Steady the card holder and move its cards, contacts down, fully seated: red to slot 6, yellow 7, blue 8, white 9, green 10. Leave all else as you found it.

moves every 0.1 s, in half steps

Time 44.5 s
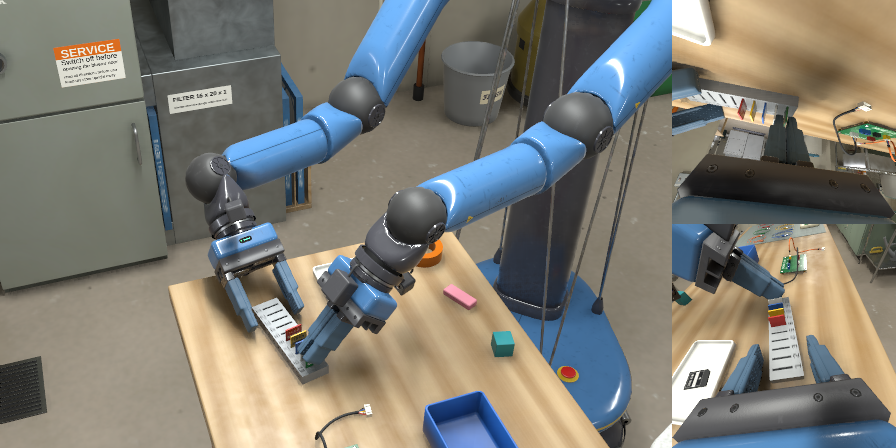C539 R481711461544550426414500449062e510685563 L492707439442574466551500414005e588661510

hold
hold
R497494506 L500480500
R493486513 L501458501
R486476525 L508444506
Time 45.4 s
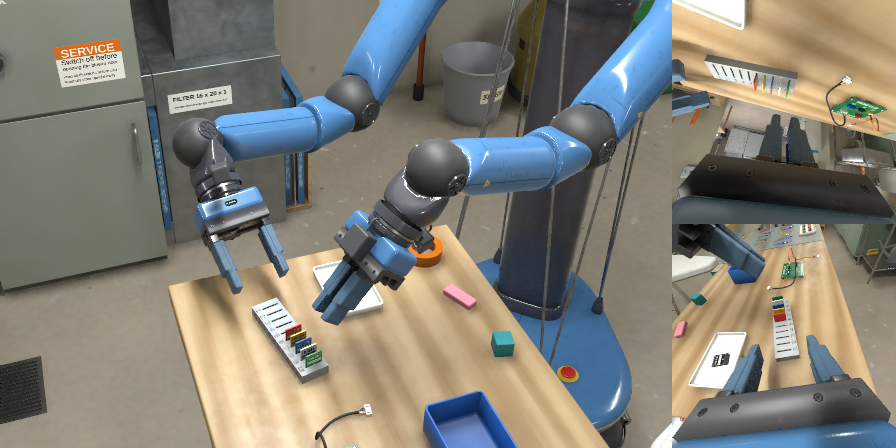C539 R474701472544550425414500449062e508686568 L499690443442574466551500414020e592669513

R477452539 L547468527500500497530
R484464527 L535480521
R490478516 L524490513500500500500
R496490507 L511496506
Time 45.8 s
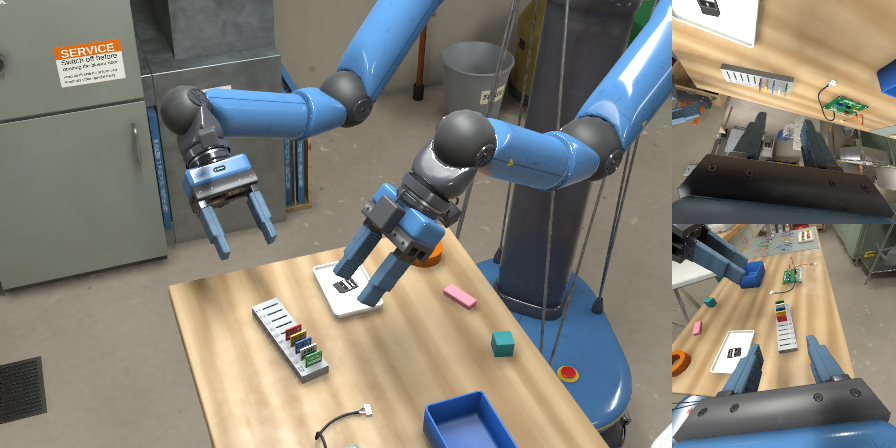C539 R470693478544550425414500449062e505686570 L507684448442574465551500414050e596675515

hold
hold
hold
hold
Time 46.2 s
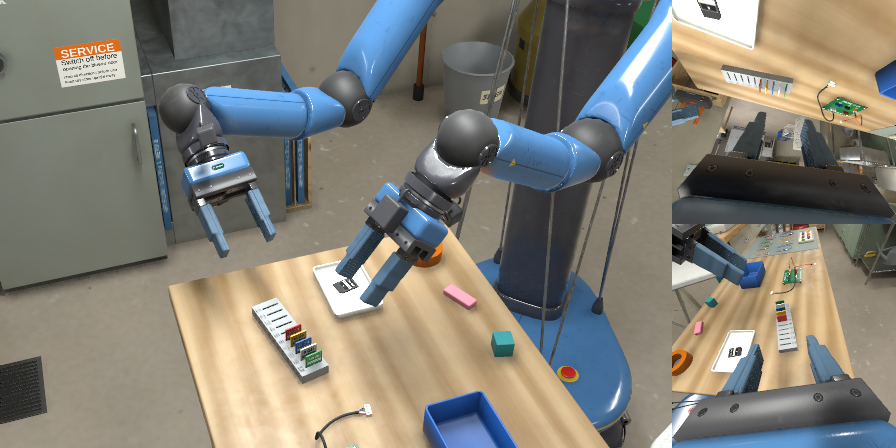C539 R470692479544550426414500449062e505685570 L507684448442574466551500414050e596675515

hold
hold
hold
hold
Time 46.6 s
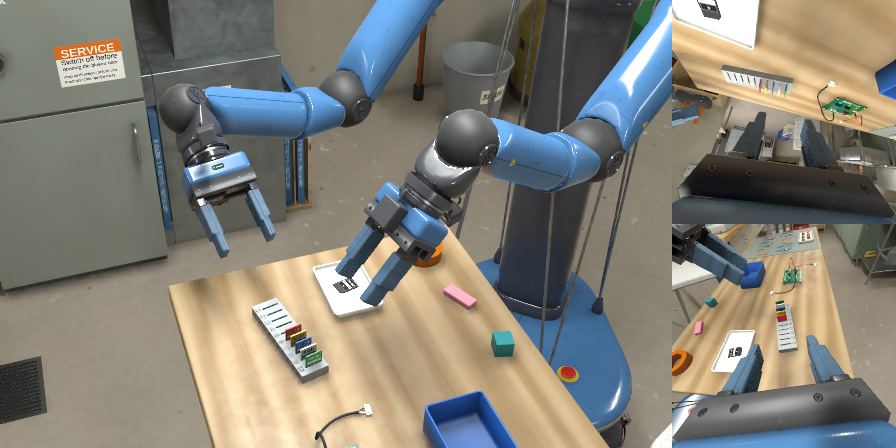C539 R470692478544550426414500449062e505685570 L507684448442574466551500414050e596675515

done
